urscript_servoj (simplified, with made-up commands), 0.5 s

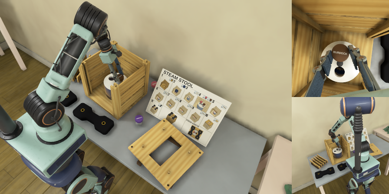R joints 10 43 36 105 -56 56 -46, 517 57 207, 9 -33 -94, -96 -27 0, 45. Torso joints 405. Base. Camera -162 -535 1116, 55 32 -78, 56 -82 6
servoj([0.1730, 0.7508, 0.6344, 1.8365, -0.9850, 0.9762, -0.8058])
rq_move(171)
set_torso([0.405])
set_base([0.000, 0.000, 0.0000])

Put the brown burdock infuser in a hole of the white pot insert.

servoj([0.1415, 0.8099, 0.5903, 1.8349, -1.0365, 0.9290, -0.7552])
rq_move(189)
